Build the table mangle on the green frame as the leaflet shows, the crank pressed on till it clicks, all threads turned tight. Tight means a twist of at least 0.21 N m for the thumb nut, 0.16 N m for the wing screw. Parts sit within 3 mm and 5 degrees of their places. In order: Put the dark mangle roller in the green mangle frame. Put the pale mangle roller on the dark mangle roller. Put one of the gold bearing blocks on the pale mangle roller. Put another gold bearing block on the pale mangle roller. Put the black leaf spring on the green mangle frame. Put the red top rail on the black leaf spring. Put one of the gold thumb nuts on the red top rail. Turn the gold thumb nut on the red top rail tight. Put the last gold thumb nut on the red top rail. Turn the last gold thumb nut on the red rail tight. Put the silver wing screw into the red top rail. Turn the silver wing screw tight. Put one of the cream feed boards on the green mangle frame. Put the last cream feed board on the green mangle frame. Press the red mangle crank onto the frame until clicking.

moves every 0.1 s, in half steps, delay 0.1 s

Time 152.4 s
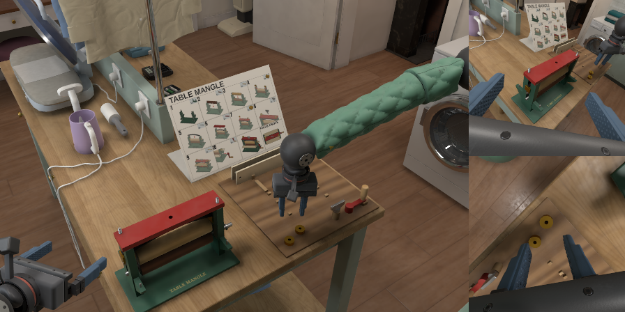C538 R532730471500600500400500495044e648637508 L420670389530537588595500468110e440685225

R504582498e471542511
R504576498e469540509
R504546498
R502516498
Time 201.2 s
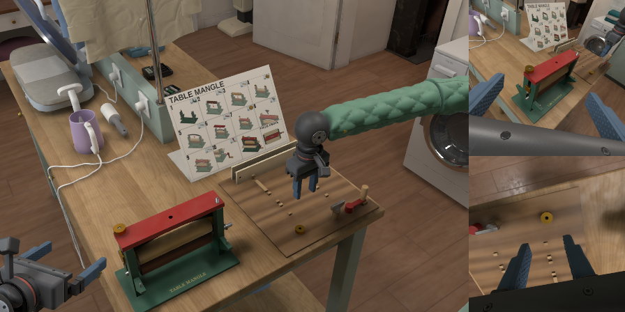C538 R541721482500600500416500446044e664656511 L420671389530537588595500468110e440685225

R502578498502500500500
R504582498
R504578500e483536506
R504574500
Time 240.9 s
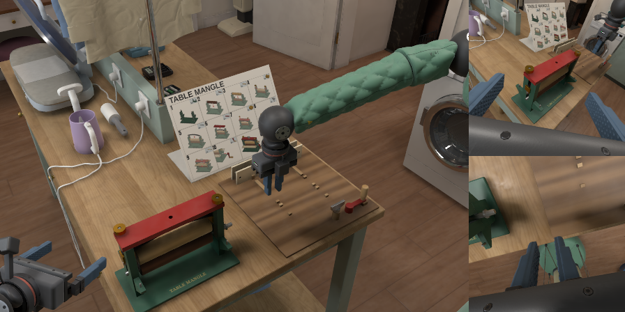C538 R520712478500600500585500553022e641625504 L420670389530537588595500468110e440685225

R547514515500460500500
R547514517500460500500
R547516517500462500500
R549516517500460500500
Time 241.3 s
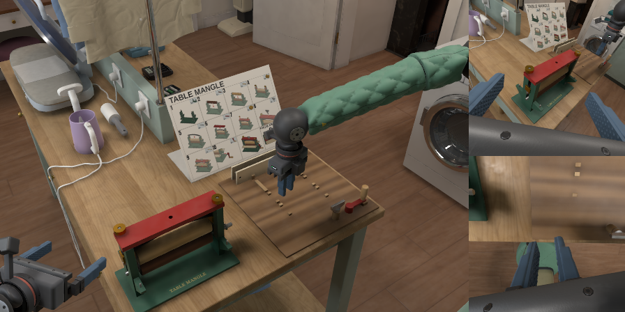C538 R529716481500600500565500576022e650630506 L420670389530537588595500468110e440685225

R549516517500460500500e534520503
R549516515500460500500
R547514517500460500500
R547514517500460500500
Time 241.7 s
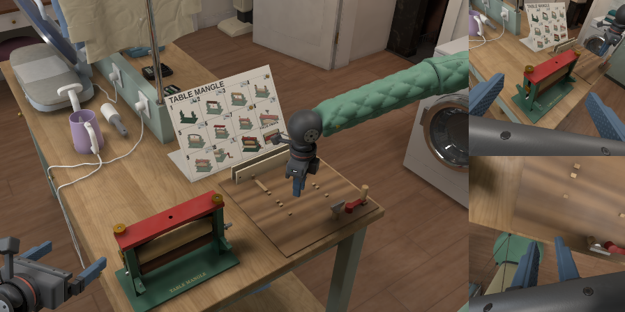C538 R539720485500600500541500591022e660634507 L420670389530537588595500468110e440686225

R547516515500460500500
R549516515500460500500
R549516517500460500500e534516497
R547514517500462500500e534516497
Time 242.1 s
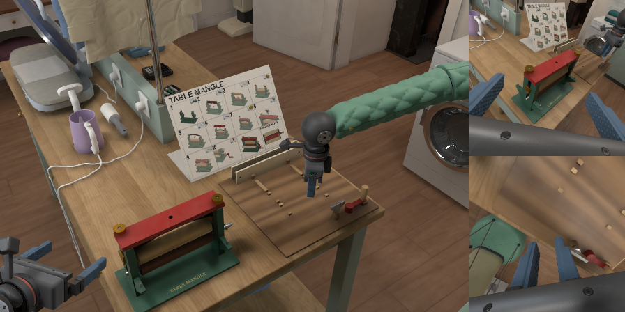C538 R548723488500600500512500599022e671640507 L420670389530537588595500468110e440686225

R545514514502462500500e534520497
R547516515502460500500e532526497
R549516517500460500500e537524496
R547516517500460500500e535524495
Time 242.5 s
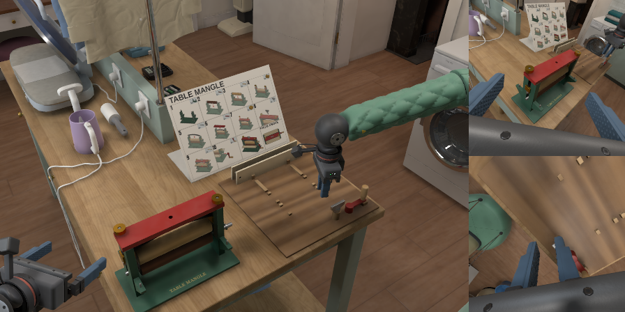C538 R557727492500600500484500599022e680644505 L420670389530537588595500468110e440686225

R547518517500460500500e535522493
R547522515500462500500e533522493
R541532514500466500500
R531540511500474500500
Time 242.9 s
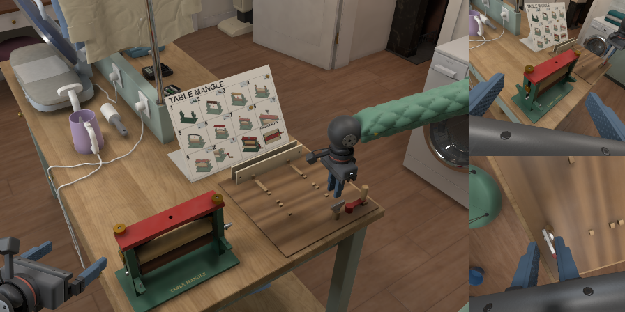C538 R567731496500600500456500590022e690648504 L420670389530537588595500468110e440685225

R518530506500486500500
hold
hold
hold
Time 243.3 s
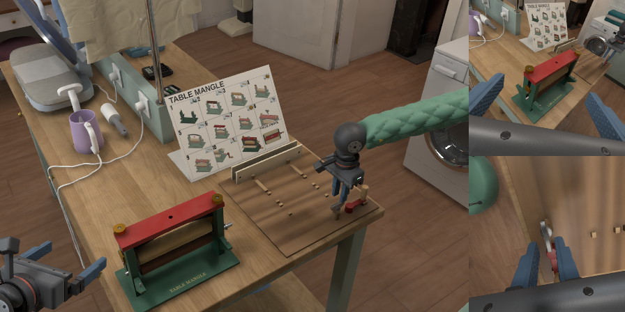C538 R570737497500600500445500584022e693652503 L420670389530537588595500468110e440685225

R504498498
hold
R504508498
R502526498
